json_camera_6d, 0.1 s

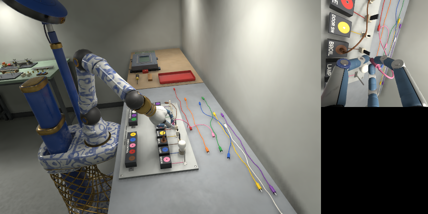R 57 84 923, 64 44 63, 77 -42 -49, 14, tips 0 -23 147, 11 1 144, -12 -1 144. Base. Camera 702, -7 -85 -52
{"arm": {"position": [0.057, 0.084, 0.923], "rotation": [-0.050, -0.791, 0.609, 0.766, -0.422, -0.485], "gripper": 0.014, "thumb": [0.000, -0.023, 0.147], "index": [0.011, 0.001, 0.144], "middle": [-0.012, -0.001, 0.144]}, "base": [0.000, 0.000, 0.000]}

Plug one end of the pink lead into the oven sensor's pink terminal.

{"arm": {"position": [0.039, 0.130, 0.874], "rotation": [-0.156, -0.676, 0.721, 0.751, -0.555, -0.358], "gripper": 0.001, "thumb": [0.000, -0.023, 0.147], "index": [-0.008, -0.002, 0.134], "middle": [0.007, -0.002, 0.134]}, "base": [0.000, 0.000, 0.000]}
